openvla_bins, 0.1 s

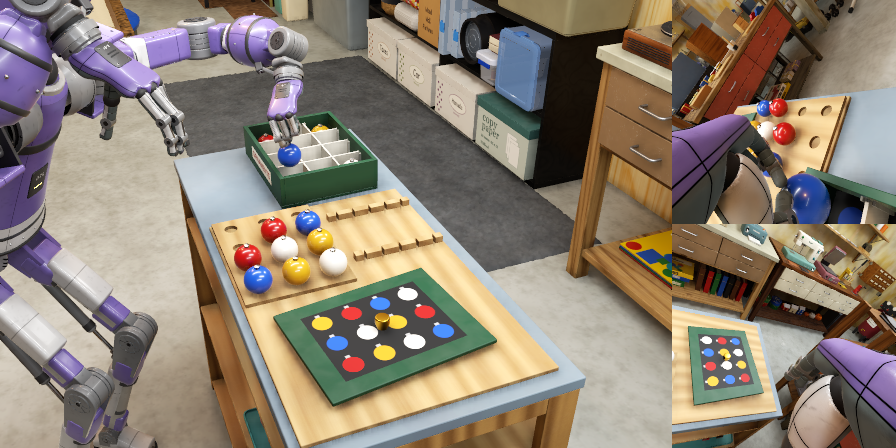R -268 -122 992, 2 85 53, 96 13 -26, 96, tips 15 -12 123, 21 106 124, 4 106 125, -13 107 122. L -103 -174 1579, 23 87 43, 27 -48 83, 0, tips 18 -35 107, 18 -56 109, 6 -44 63, -10 -43 56. Base. Camera 825, -2 -85 -53

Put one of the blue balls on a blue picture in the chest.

128 128 128 128 128 128 255 128 128 128 128 128 128 128 128 128 128 128 128 129 129 130 128 128 127 0 128 128 128 128 128 128 128 128 128 128 128 128 128 128 128
